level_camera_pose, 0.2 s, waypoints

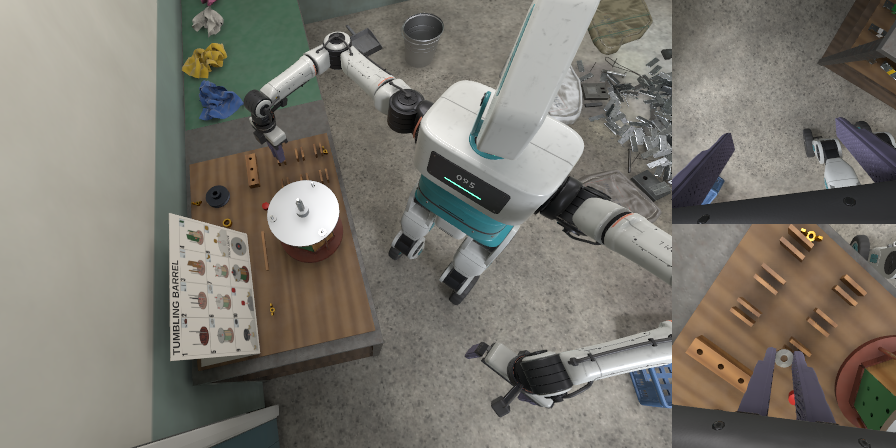R -298 1001 706, -2 100 1, 67 2 -74, 21. L 290 923 2, 0 100 0, -76 0 65, 128. Base. Camera 1163, -9 91 40, 100 10 0
R426750426498600501567502426021 L573731250500600500424500565128 B500500500

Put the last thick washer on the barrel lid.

R435746418500600501567500426000
